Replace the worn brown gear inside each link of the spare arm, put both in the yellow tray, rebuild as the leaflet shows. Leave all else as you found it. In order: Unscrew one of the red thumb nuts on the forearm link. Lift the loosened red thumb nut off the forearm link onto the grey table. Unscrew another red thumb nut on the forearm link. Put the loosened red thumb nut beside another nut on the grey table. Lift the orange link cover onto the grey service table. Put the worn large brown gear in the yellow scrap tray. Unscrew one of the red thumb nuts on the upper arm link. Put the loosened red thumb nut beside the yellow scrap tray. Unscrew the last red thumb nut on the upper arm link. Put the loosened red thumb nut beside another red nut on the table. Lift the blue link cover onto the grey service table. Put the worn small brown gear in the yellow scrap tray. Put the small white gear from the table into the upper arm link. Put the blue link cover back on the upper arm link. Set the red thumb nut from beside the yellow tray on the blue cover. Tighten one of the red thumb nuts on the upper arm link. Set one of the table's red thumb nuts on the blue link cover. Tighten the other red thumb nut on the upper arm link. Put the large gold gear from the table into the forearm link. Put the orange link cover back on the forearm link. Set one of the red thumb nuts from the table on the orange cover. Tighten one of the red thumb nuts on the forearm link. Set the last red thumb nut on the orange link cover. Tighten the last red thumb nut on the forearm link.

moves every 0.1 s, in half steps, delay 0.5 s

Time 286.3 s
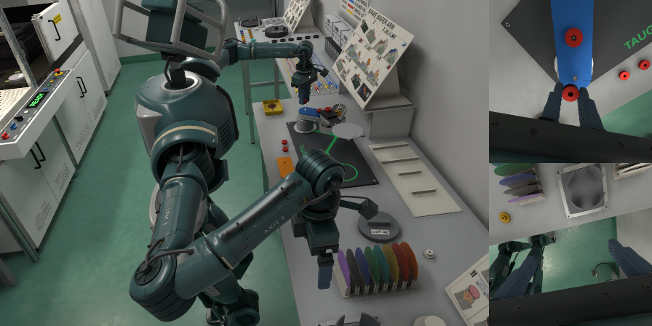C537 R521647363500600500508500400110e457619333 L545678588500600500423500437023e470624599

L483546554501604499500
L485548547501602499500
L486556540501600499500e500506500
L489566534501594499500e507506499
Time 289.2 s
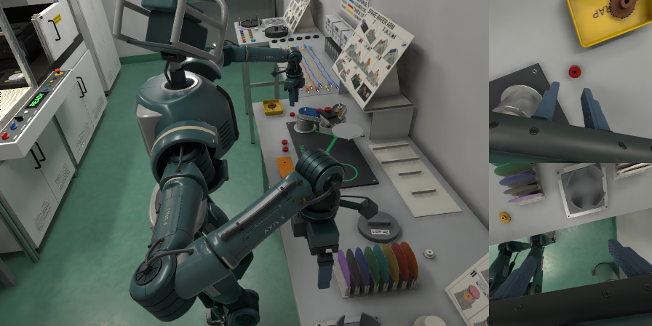C537 R521646363500600500508500400110e457619333 L538692613500600500555500583034e464625601

L535478442500602500500
L535480439500602500500
L535482439500600500500
L536480438500602500500
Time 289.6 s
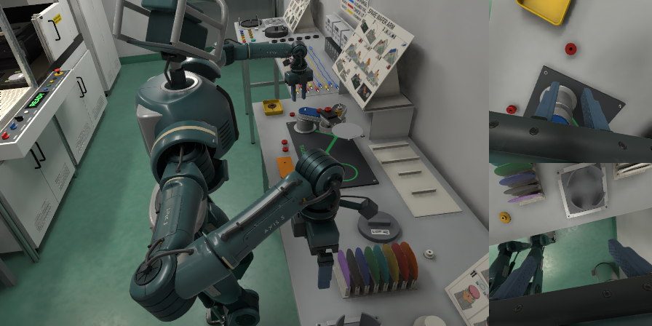C537 R521646363500600500508500400110e457619333 L543684605500600500597500523034e467625600

L536482440500602500500
L534482446500592500500
L527486456499574499500
L517490472499548499500
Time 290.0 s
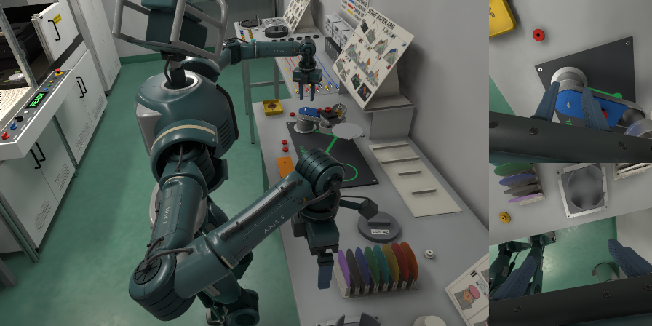C537 R521647363500600500508500400110e457618333 L550679593500600500587500450034e474624598

L507496487500522500500
hold
hold
hold
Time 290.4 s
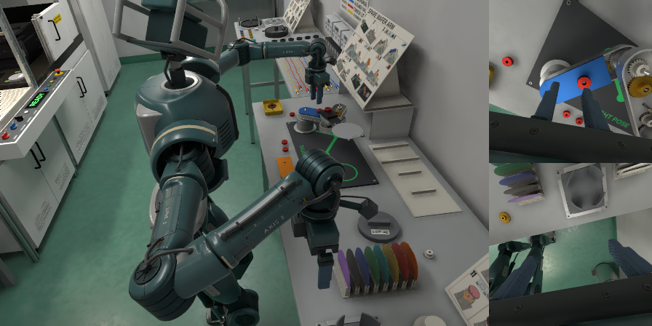C537 R521646363500600500508500400110e457618333 L557675580500600500532500405034e483624594

L501512501500504500497
L501524501500510500500
L499540501500514500500
L499548501500514500500
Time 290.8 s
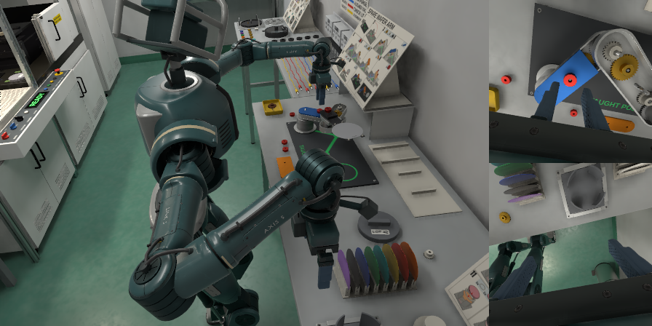C537 R521646363500600500508500400110e457618333 L560673576500600500510500400034e486624593

L499544501
L500532500
L501516499
hold
hold
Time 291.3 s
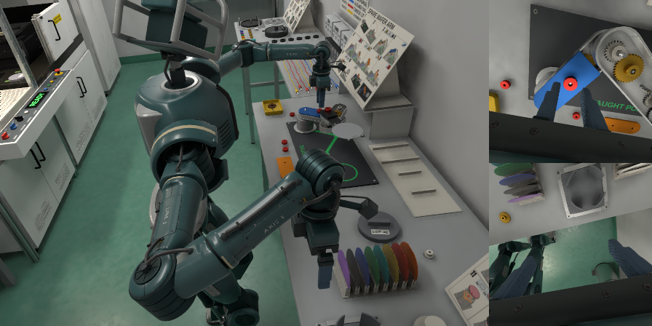C537 R521646363500600500508500400110e457618333 L560677576500600500505500400031e486625593

L499500501500500500479
hold
hold
hold
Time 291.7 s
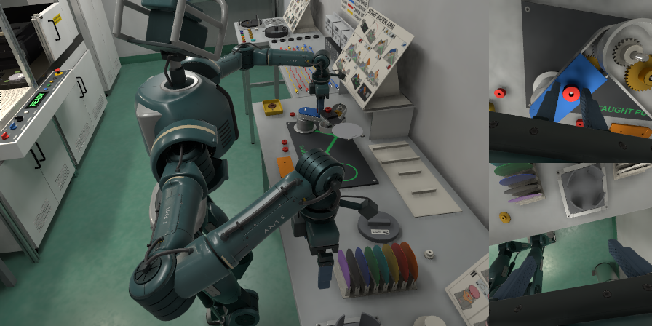C537 R521646363500600500508500400110e457618333 L560685577500600500500500400031e486627592

L499500501500494500500e501492501
L499500501500456500500
L499498501500412500500
L500498503500392500500
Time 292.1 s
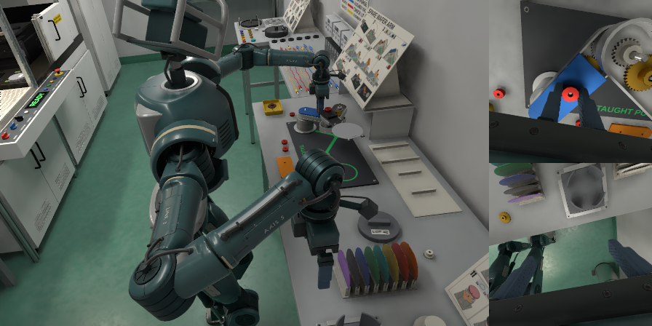C537 R521646363500600500508500400110e457618333 L560685576500600500500500400024e486627592

L500498503500388500500
L500498503499388501500
L500498503499388501500
L500498503500388500500
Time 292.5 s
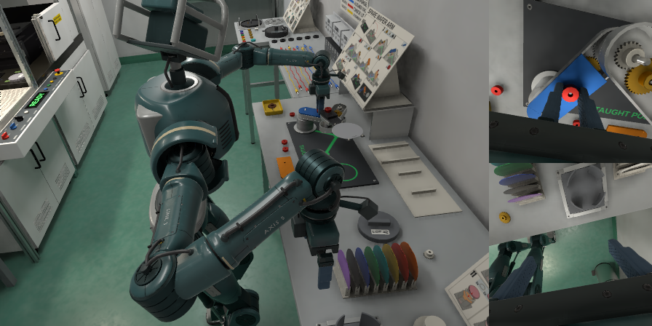C537 R521647363500600500508500400110e457619333 L560685576500600500513500401024e486627592

L500498503501388501500
L500498503500388503500
L500498503499388501500e500498500
L500498503500388500500
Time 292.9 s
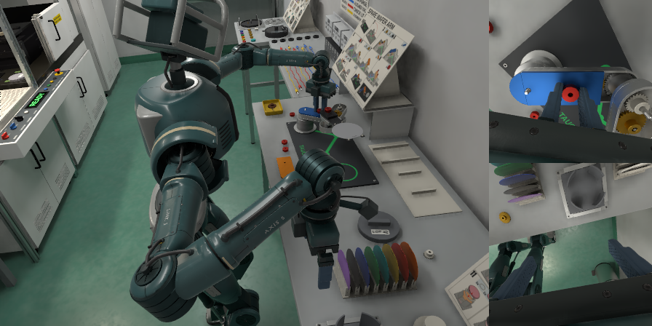C537 R521646363500600500508500400110e457619333 L560685576500600500580500440024e486627593

L500498503501388501500
L500498503500388503500
L501498501499388501500
L501498501499388501500
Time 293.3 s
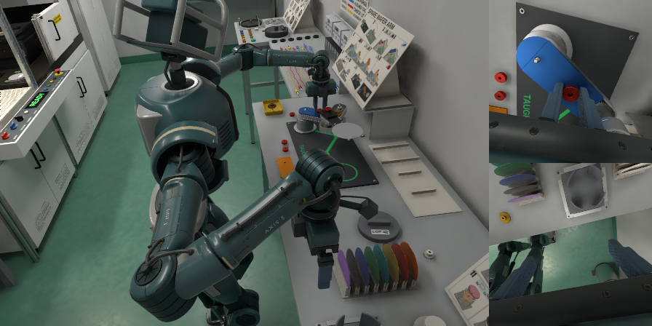C537 R521646363500600500508500400110e457619333 L560685576500600500598500517024e486628592

L500498503499386501500e503496500
L500498503499388501500
L500498503500388500500
L500498503500390500500
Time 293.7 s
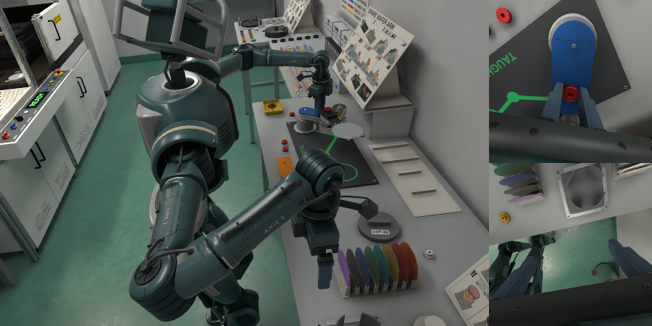C537 R521647363500600500508500400110e457619333 L560685576500600500555500584024e486628592

L500498503500388500500
L500498503500388500500
L500498503499386501500
L500498503499388501500
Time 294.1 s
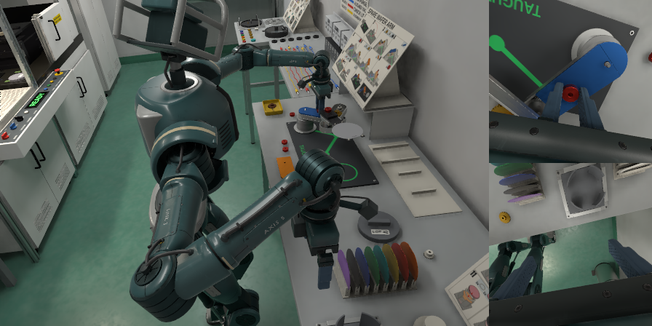C537 R521647363500600500508500400110e457619333 L560685576500600500476500597024e486628592

L500498503500390500500
L500498503500388500500e503496500
L500498503499388501500
L500498503499390501500
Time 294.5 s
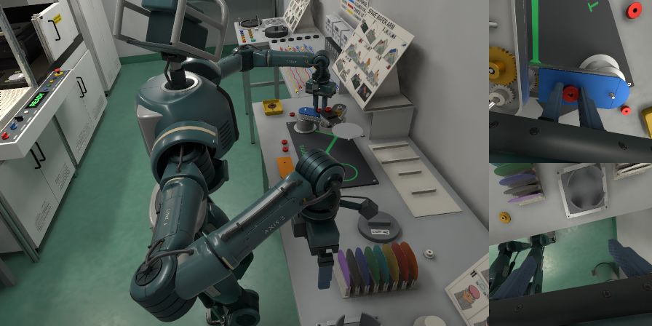C537 R521646363500600500508500400110e457619333 L560685576500600500418500558024e486629592

L500498503499396501510
L500498503500434503507
L500500500499474501500
L501500499500496500500
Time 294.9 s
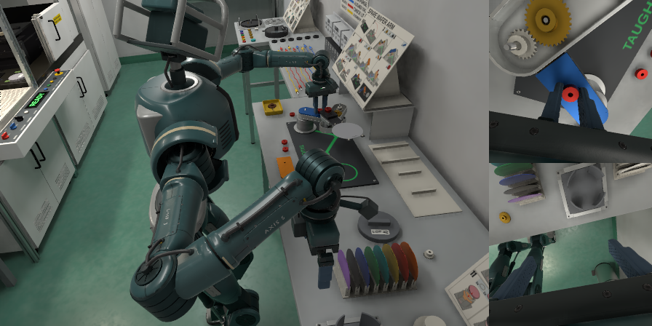C537 R521646363500600500508500400110e457619333 L560685576501600500405501469024e486629592

L499500499500508500500
L499500499500546500500
L500500500500586500500
L500500500500608500500
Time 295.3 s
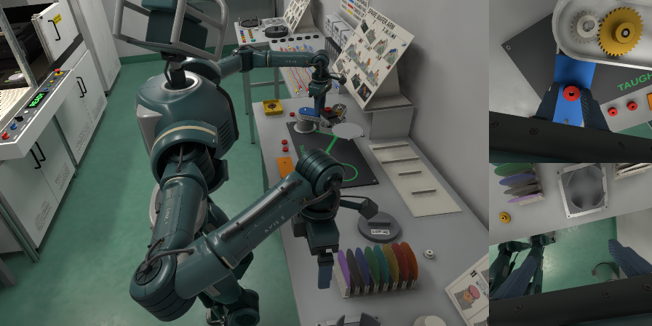C537 R521646363500600500508500400110e457619333 L560685577500600500445500416031e486630592

L500500500501612499500
L500500500501612499500
L500500500500610500500
L500500500500610500500e503492500
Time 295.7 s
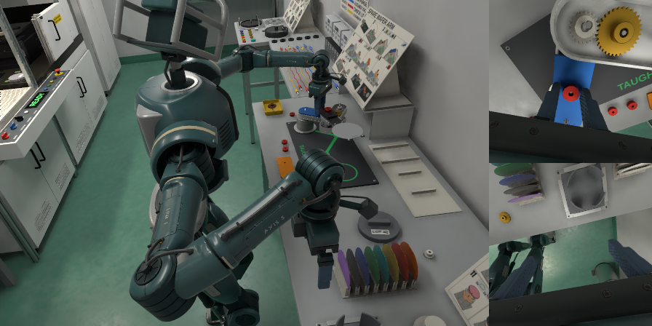C537 R521646363500600500508500400110e457619333 L560685576500600500436500423031e486630592

L500500500501612499500
L500500500500610497500
L500502500500612500500
L500500500500612500500
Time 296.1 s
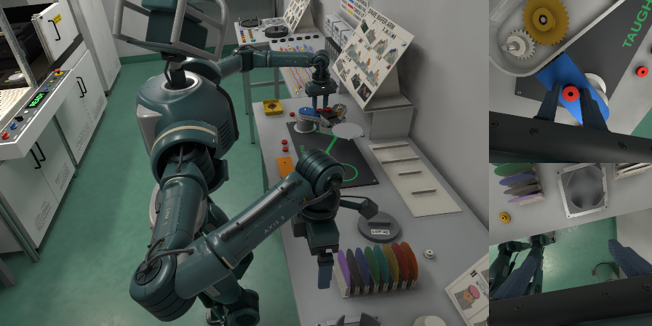C537 R521646363500600500508500400110e457619333 L560685576500600500400500493031e486630592

L500500500500610500500
L500500500501610499500
L500500500500612497500
L500500500499612499500
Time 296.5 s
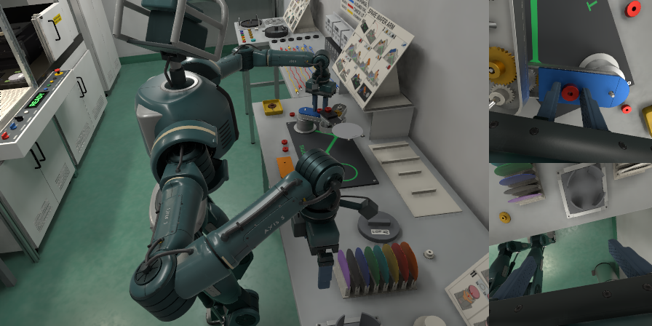C537 R521646363500600500508500400110e457619333 L560685576500600500426500567031e486629592

L500500500500612500500
L500500500501610499500e503494500
L500500500501612499500
L500498500500612500500
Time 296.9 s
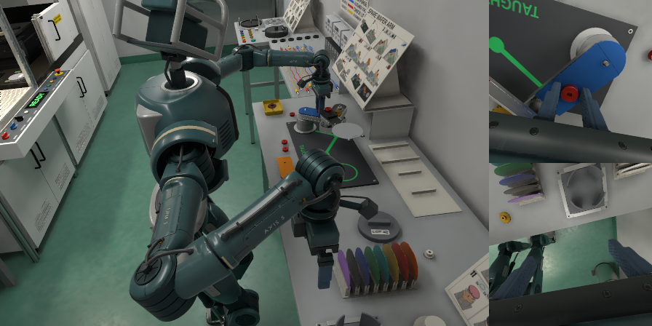C537 R521646363500600500508500400110e457619333 L560685577500600500488500599031e486629592

L500500500500612500500
L500500500501612499500
L500500500501610499500
L500500500500610500500
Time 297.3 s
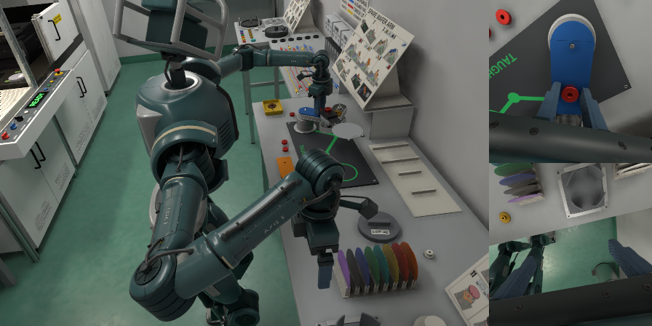C537 R521646363500600500508500400110e457619333 L560685576500600500572500570031e486628592

L500500500500612500500
L500500500500610500500e503492500
L500500500501610499500
L500500500501612499500
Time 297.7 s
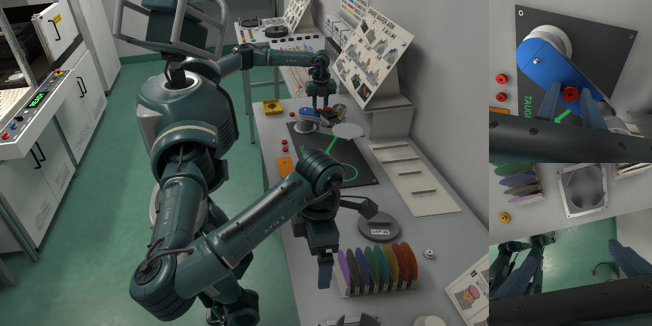C537 R521646363500600500508500400110e457619333 L560685576500600500600500505031e486628592

L500500500500606500500
L500500500500566500500
hold
L500500500500504500500
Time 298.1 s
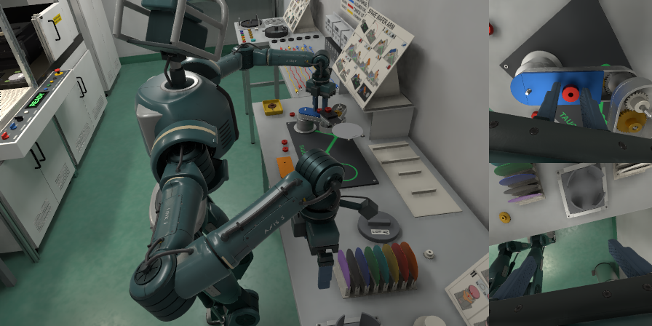C537 R521647363500600500508500400110e457619333 L560685576500600500565500424031e486627592

hold
hold
L500500500500500500479
hold
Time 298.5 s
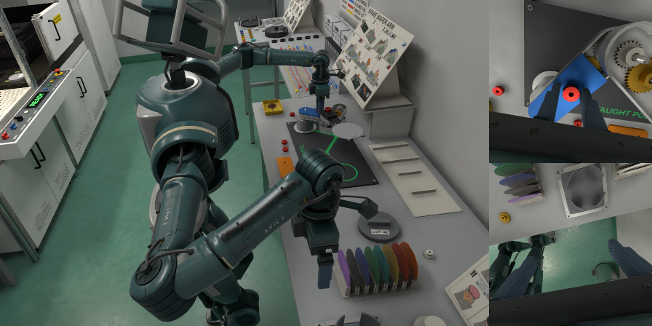C537 R521646363500600500508500400110e457619333 L560685576500600500502500400031e486627593

hold
hold
L501500501500492500500
L501500501500454500500
L501500501500412500500
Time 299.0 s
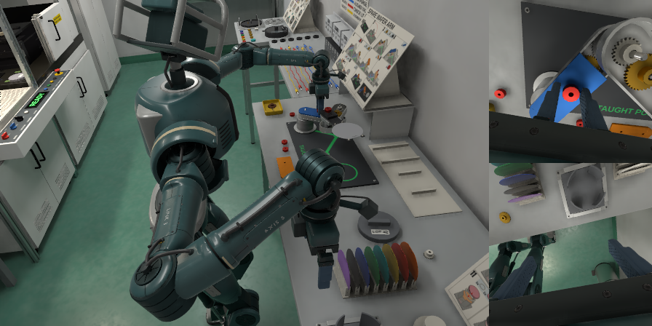C537 R521646363500600500508500400110e457619333 L560685577500600500500500400029e486627593

L500500503500392500500
L500500503499388501500
L500500503499386501500
L500500503499388501500e500498500
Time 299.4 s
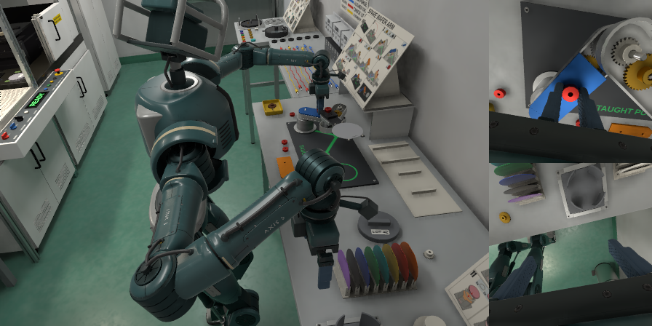C537 R521646363500600500508500400110e457619333 L560685576500600500500500400024e486627593

L500500503500386500500
L500500503500388500500
L500500503500388500500
L500500503499388501500
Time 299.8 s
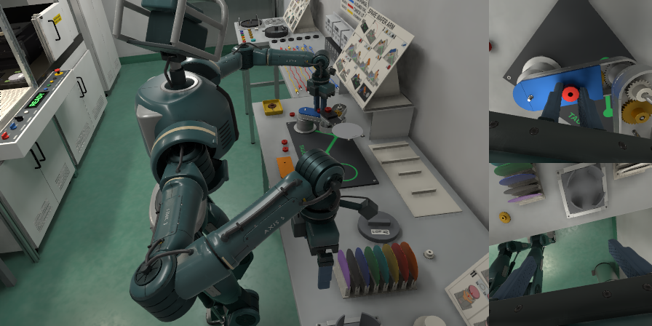C537 R521647363500600500508500400110e457619333 L560685576500600500566500425024e486627593

L500500503499388501500
L500500503500386503500
L500500503500386503500e500496500
L500500503500386503500
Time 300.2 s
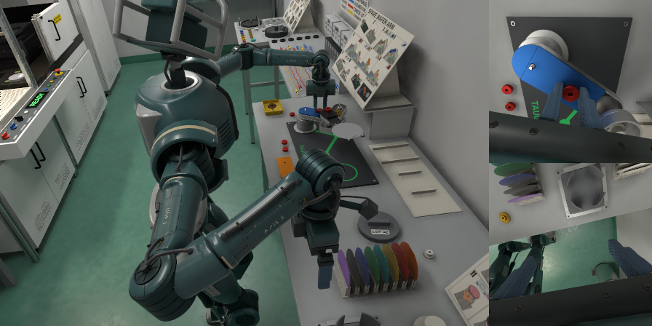C537 R521647363500600500508500400110e457618333 L560685576500600500600500497024e486628592

L500500503499388501500
L500500503499388501500
L500500503499388501500
L500500503499388501500
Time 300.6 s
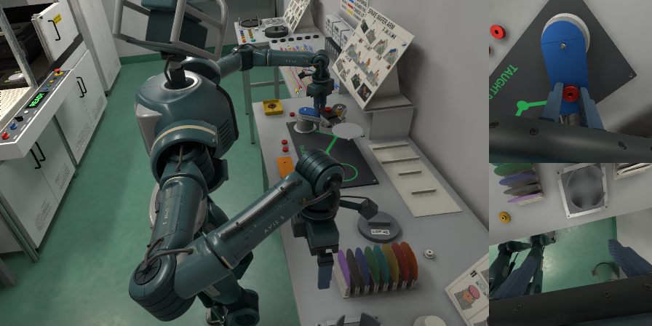C537 R521646363500600500508500400110e457618333 L560685576501600500571500570024e486628592

L500500503499386501500
L500500503499388501500
L500500503499386501500
L500500503499388501500e499494501
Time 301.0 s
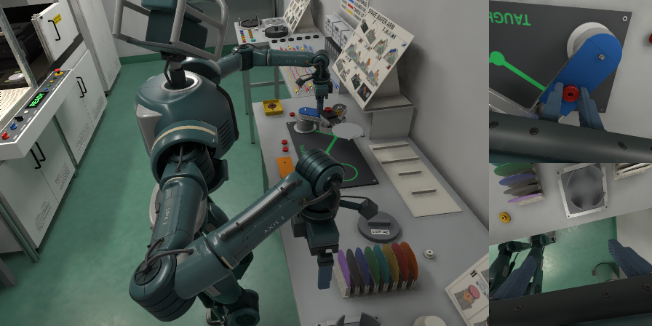C537 R521646363500600500508500400110e457619333 L560685576501600500496500600024e486628592

L500500503500388500500
L500500503500386500500
L500500503500386500500
L500500503499388501500
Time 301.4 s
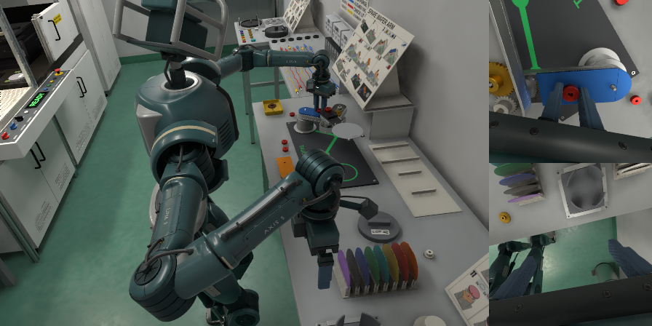C537 R521646363500600500508500400110e457619333 L560685576500600500425500566024e486629592

L500500503499388501500
L500500503500394503510
L500500503500432503508
hold
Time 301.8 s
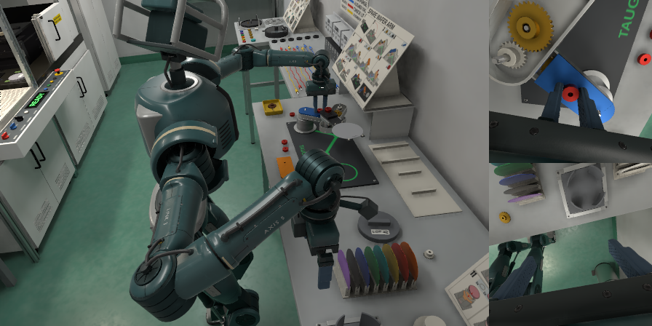C537 R521647363500600500508500400110e457619333 L560685576500600500401500489023e486629592

L499500499500496500500
L500500497500508500500
L500500500500546500500
L500500500500586500500
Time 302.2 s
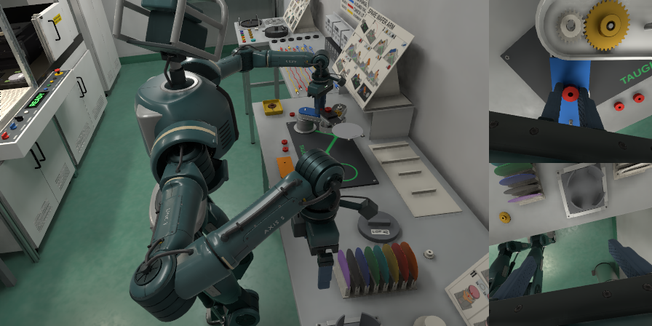C537 R521646363500600500508500400110e457619333 L560685576501600500432500427023e486630592

L500500500501606499500
L500500500501612499500
L500500500500612500500
L500500500500612500500
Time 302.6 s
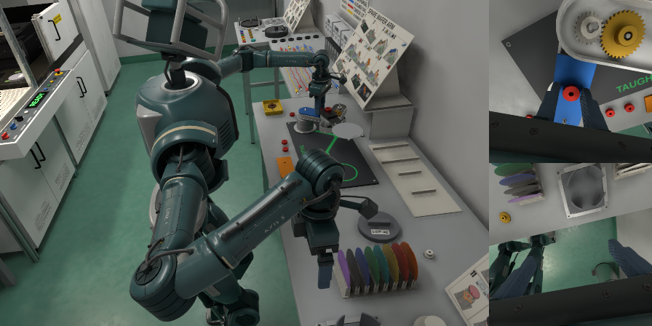C537 R521646363500600500508500400110e457619333 L560685577500600500447500415031e486630592

L500500500500610500500e499490501
L500500500501612499500
L500498500500610497500
L500500500500610500500
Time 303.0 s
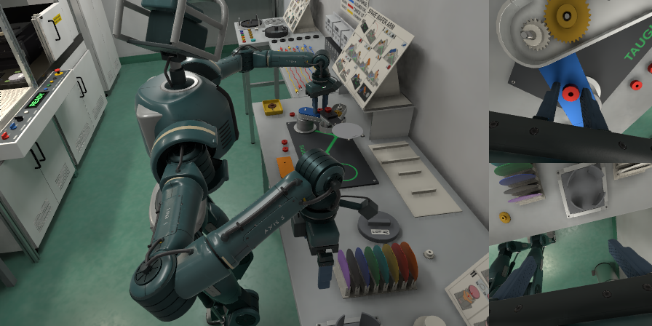C537 R521646363500600500508500400110e457619333 L560685576500600500404500471031e486630592

L500500500500612500500
L500500500500612500500
L500500500500612497500
L500500500500610497500
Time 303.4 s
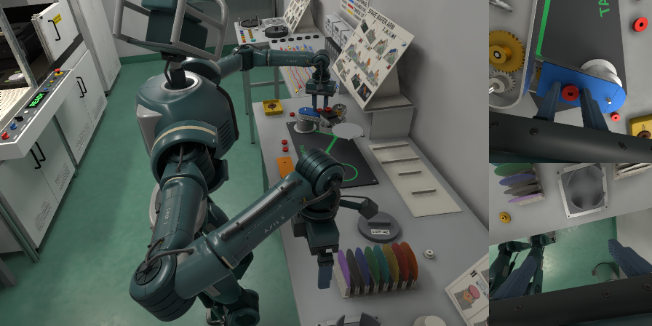C537 R521646363500600500508500400110e457619333 L560685577500600500409500542031e486628592

L500500500500610500500
L500500500500612500500
L501500499501612499500
L500500500501612499500e499492501
